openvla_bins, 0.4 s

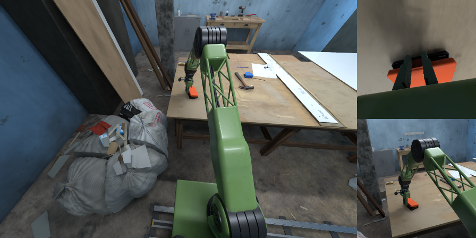R 81 -262 1168, -7 67 74, -19 -73 65, 23. Camera 1515, 0 -66 -75

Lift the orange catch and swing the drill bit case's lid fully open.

131 122 122 128 127 129 52
